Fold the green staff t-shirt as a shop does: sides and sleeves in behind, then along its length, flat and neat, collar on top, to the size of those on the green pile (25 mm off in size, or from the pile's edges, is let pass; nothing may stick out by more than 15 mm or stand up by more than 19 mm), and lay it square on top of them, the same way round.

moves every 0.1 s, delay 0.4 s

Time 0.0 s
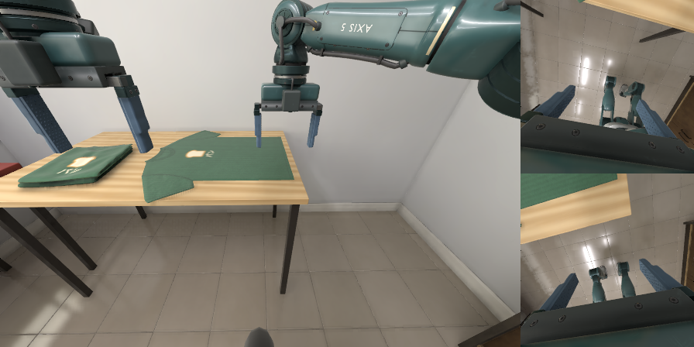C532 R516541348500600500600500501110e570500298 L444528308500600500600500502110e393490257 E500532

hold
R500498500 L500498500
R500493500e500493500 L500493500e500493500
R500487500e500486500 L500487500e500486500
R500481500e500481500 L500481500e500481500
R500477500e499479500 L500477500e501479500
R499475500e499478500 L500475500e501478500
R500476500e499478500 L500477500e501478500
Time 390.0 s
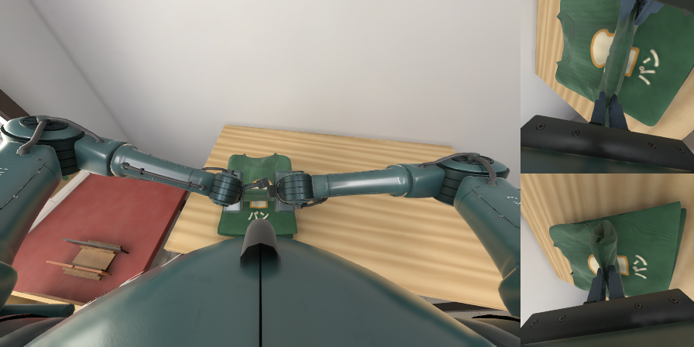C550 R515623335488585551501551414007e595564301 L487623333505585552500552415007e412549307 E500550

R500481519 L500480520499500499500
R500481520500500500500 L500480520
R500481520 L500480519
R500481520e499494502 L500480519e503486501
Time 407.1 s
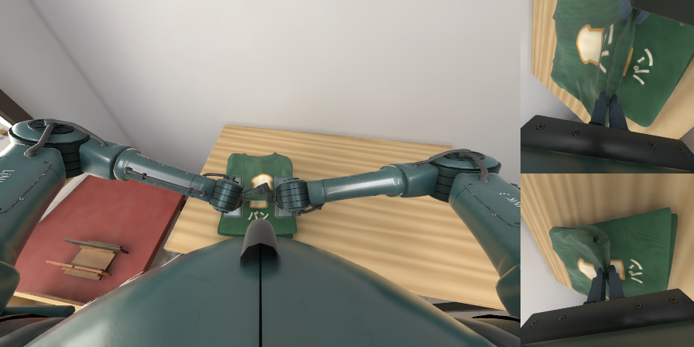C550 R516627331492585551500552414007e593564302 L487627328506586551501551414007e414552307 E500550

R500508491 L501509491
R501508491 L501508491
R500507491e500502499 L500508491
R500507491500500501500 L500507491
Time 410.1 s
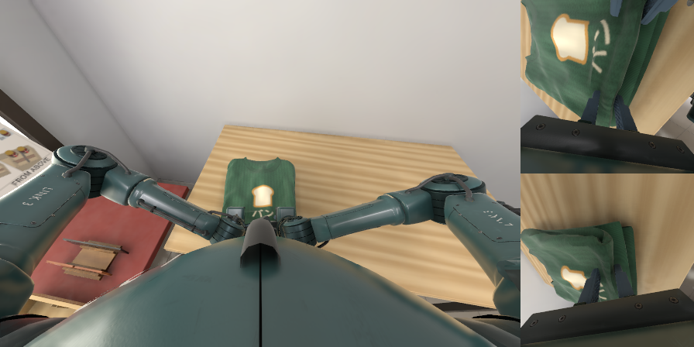C549 R516641316488585551500551414026e594574297 L488641313506586551500551414026e417564305 E500550

R500497492 L500497493
R500496491 L501496492
R500495491 L501496491500500500503
R500494491499500500500 L500495491
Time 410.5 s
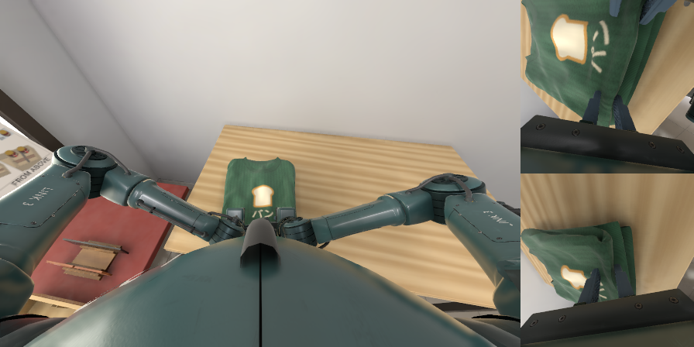C550 R516641314488585551500551414026e594574297 L488640312506586551500551414023e417564305 E500550

R500494492 L500493491499500500500
R501492493499500500500e499495503 L500492493498500500500
R501491493498500500500 L500491494
R500490495 L499490495498500500500
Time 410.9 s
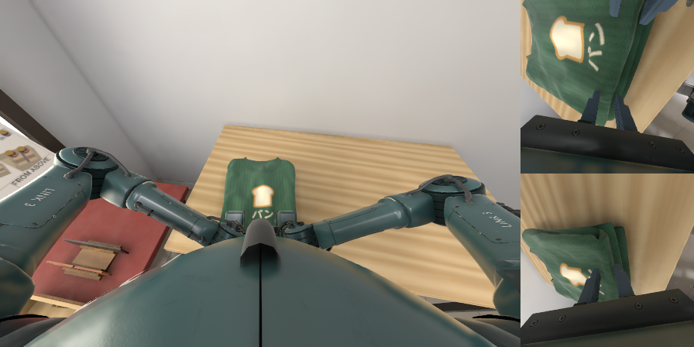C550 R516639310488585550500551414026e594574296 L488638308506586551500551414026e418565305 E500550

R501489498498500499500 L499489497497500500500
R504487500496500500500 L497486500496500500500
R507484500495500500500 L494484500495499500500
R509483500494500500500 L491483500494499500500e487481500
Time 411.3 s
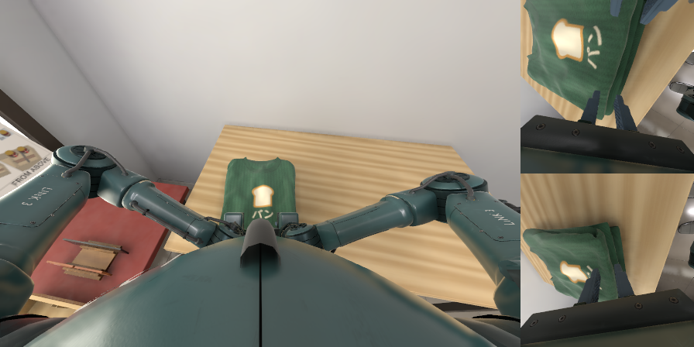C550 R516635307488587549500549413026e595573297 L488635305506587549500549413026e417564305 E500550

R511483500493500500500 L489483500493500500500
R513485501493500500500 L488484501493500499500
R514486502494500500500 L486486501494500499500
R515487503495500499500 L484487503495500500500
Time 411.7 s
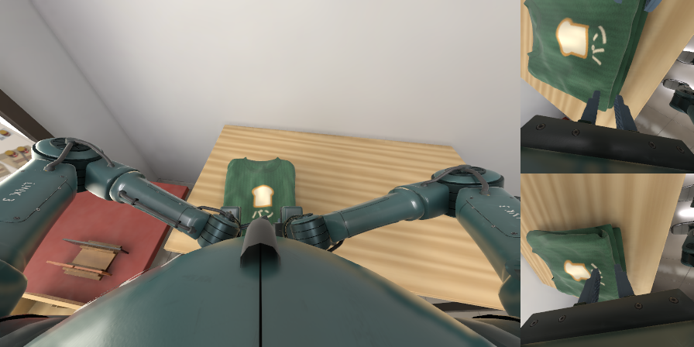C550 R518630307488589544500545410026e597569298 L486629305505589545500545411026e414560305 E500550

R517488505495500499500 L483488505495499500500
R519489508495500499500 L482489508495499500500
R520490510495500499500 L480489509495500500500
R521491511496501498500 L479490510495500499500
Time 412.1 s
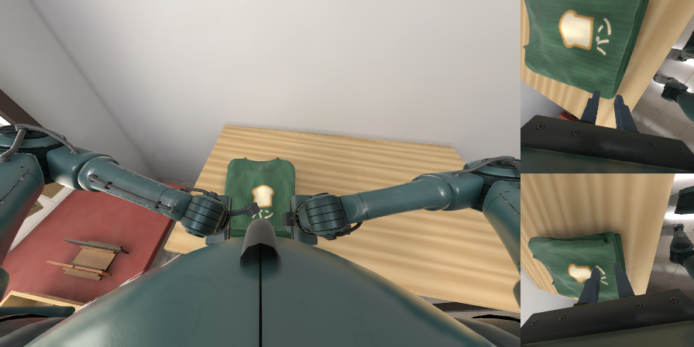C550 R524622307488593534500534406026e604562296 L479622305506594535500535406026e406551303 E500550

R522492512496501498500 L478491511496500499500
R522493512496500498500 L478492512496500500500
R521493512497500498500 L479493512496500500500
R520494512497501499500 L480495512497500500500
